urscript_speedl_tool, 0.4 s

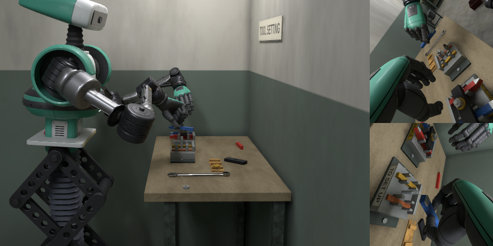R -12 318 1693, 55 82 -16, 28 1 96, 2, tips 17 34 106, 18 57 108, 7 45 62, -10 43 56, -22 42 51. L -3 300 1936, 28 93 -25, 6 24 97, 39, tips 15 -20 124, 21 -74 125, 4 -74 125, -12 -75 122, -27 -77 109. Base. Camera 442, 0 17 99, 100 0 0

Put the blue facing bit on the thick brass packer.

speedl(in_tool([0.129, 0.132, 0.028, -0.34, 0.00, -0.49]), a=5) # right
rq_move(255) # right
set_thumb([0.000, 0.000, 0.000]) # right
set_index([0.000, 0.000, 0.000]) # right
set_middle([0.000, 0.000, 0.000]) # right
set_ring([0.000, 0.000, 0.000]) # right
set_little([0.000, 0.000, 0.000]) # right
speedl(in_tool([0.000, 0.000, 0.000, 0.00, 0.00, 0.00]), a=5) # left
rq_move(150) # left
set_thumb([0.000, 0.000, 0.000]) # left
set_index([0.000, 0.000, 0.000]) # left
set_middle([0.000, 0.000, 0.000]) # left
set_ring([0.000, 0.000, 0.000]) # left
set_little([0.000, 0.000, 0.000]) # left
set_base([0.000, 0.000, 0.000])
